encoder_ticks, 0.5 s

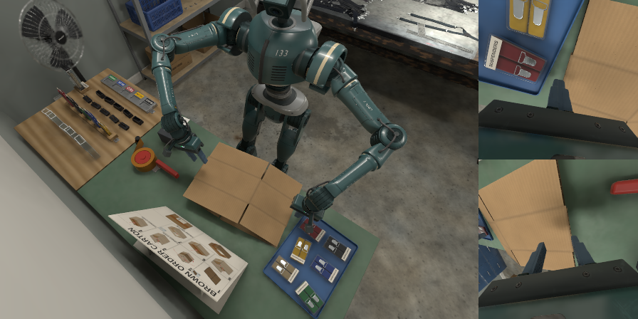R joints 99 21 -116 77 -58 58 33, 523 -45 1004, -6 34 -94, 17 -92 -35, 50. L joints 52 69 -67 89 -93 72 27, 447 395 909, 4 -18 -98, 17 -97 19, 0. Torso joints 482. Base. Camera 816 417 1830, -40 -34 -85, -60 80 -3
3176,2292,730,2926,1389,2708,2424,50,2645,2830,1282,3063,988,2867,2354,0,482,0,0,2048

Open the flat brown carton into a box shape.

3149,2281,705,2911,1390,2673,2406,50,2640,2813,1268,3064,945,2865,2383,0,481,0,0,2048
